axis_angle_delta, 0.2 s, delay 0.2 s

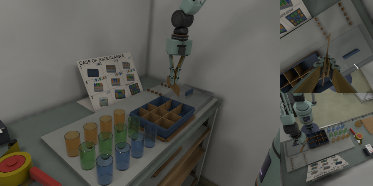R 673 -130 1007, 1 -1 -100, -63 -77 0, 1. Camera 202 780 1363, 57 -72 -40, -77 -64 5

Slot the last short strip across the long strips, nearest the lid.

position: -2.5 4.3 0.0; rotation: 0.02 0.02 1.00 18.2; gripper: 0.0
